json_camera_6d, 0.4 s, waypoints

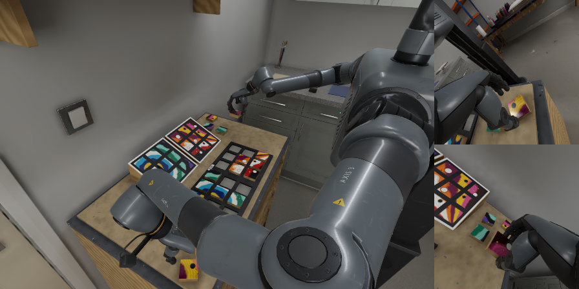R 103 -173 1111, -4 80 60, -86 -33 39, 45, tips 17 16 123, 26 78 124, 6 78 125, -13 42 56. L -73 296 553, -4 79 61, -100 -1 -5, 62, tips 16 -7 123, 27 -86 125, 6 -86 125, -13 -41 66. Base. Camera 645, 3 -80 -60
{"right": {"position": [0.103, -0.173, 1.111], "rotation": [-0.513, 0.497, -0.700, -0.858, -0.330, 0.393], "gripper": 0.045, "thumb": [0.017, 0.016, 0.123], "index": [0.026, 0.078, 0.124], "middle": [0.006, 0.078, 0.125], "ring": [-0.013, 0.042, 0.056]}, "left": {"position": [-0.073, 0.296, 0.553], "rotation": [0.030, 0.608, -0.793, -0.999, -0.011, -0.047], "gripper": 0.062, "thumb": [0.016, -0.007, 0.123], "index": [0.027, -0.086, 0.125], "middle": [0.006, -0.086, 0.125], "ring": [-0.013, -0.041, 0.066]}, "base": [0.000, 0.000, 0.000]}

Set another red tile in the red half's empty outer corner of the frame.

{"right": {"position": [0.102, -0.136, 1.081], "rotation": [-0.797, 0.343, -0.498, -0.604, -0.493, 0.626], "gripper": 0.030, "thumb": [0.018, 0.029, 0.122], "index": [0.025, 0.072, 0.124], "middle": [0.006, 0.070, 0.123], "ring": [-0.013, 0.042, 0.056]}, "left": {"position": [-0.073, 0.296, 0.554], "rotation": [0.030, 0.608, -0.793, -0.999, -0.011, -0.047], "gripper": 0.062, "thumb": [0.016, -0.007, 0.123], "index": [0.027, -0.086, 0.125], "middle": [0.006, -0.086, 0.125], "ring": [-0.013, -0.041, 0.066]}, "base": [0.000, 0.000, 0.000]}
